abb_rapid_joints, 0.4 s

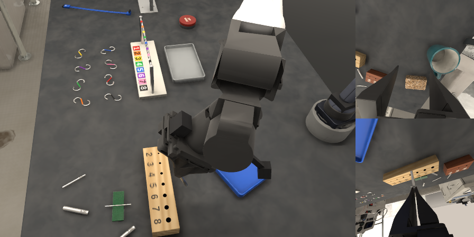R joints 52 36 66 63 125 70, 405 31 94, 58 -19 -79, 38 93 5, 5. L joints 0 27 73 82 88 0, 399 297 115, -3 -3 -100, 0 100 -3, 75. Camera 522 258 560, -26 -57 -78, -92 38 3
T_ROB_R: MoveAbsJ [51.5,36.0,66.0,63.1,125.2,69.9], vmax, fine, tool0;
T_ROB_R: g_MoveTo 4.7;
T_ROB_L: MoveAbsJ [-0.4,26.9,72.8,82.2,88.1,-0.4], vmax, fine, tool0;
T_ROB_L: g_MoveTo 75.0;

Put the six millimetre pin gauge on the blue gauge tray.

T_ROB_R: MoveAbsJ [49.9,31.6,70.7,68.1,110.0,75.4], vmax, fine, tool0;
T_ROB_R: g_MoveTo 0.0;
